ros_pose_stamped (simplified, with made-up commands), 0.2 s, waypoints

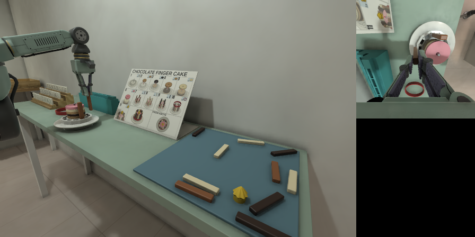R 678 218 157, 0 -1 -100, -97 25 0, 11. Base. Camera 82 -474 295, 89 33 -32, 35 -94 2
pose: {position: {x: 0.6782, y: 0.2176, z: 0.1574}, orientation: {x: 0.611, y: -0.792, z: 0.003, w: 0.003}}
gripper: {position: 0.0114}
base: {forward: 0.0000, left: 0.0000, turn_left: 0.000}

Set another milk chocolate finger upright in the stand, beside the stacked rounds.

pose: {position: {x: 0.6772, y: 0.2206, z: 0.1573}, orientation: {x: 0.616, y: -0.788, z: -0.001, w: -0.002}}
gripper: {position: 0.0089}
base: {forward: 0.0000, left: -0.0001, turn_left: 0.000}
